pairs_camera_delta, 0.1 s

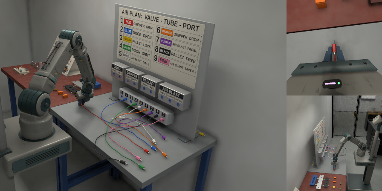R -420 55 1853, -40 62 68, 75 -21 63, 15. Base. Camera 1686, 8 -91 -40

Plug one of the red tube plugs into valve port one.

position x=+0 y=-5 z=-5 rotation rx=-0.1 ry=+0.0 rz=+0.0 grip=-15 | base forward=+0 left=+0 turn_left=+0.0
